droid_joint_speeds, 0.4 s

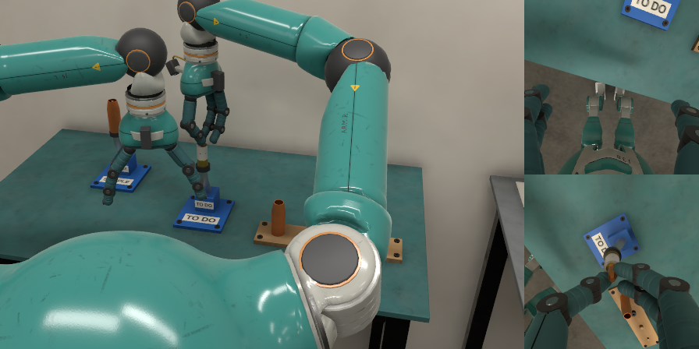R joints 141 49 -88 75 -65 96 -85, 561 -70 1018, 0 1 -100, 78 -63 -1, 3, tips 0 -8 145, 12 10 145, -12 14 147. L joints 133 47 -69 106 -68 98 2, 409 6 992, 0 0 -100, 0 -100 0, 126, tips 0 75 145, 12 -74 147, -12 -74 147. Torso joints 361. Base. Camera -417 -122 1502, 86 -5 -50, -5 -100 1

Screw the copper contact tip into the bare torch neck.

[0.15, -0.04, -0.27, -0.02, 0.19, -0.14, 2.10, 1.00, 0.000, 0.000, 0.000, 0.000, 0.000, 0.000, 0.000, 0.000, 0.000, 0.00, 0.00, 0.00, 0.00, 0.00, 0.00, 0.00, 0.00, 0.000, 0.000, 0.000, 0.000, 0.000, 0.000, 0.000, 0.000, 0.000, 0.001, 0.000, 0.000, 0.000]
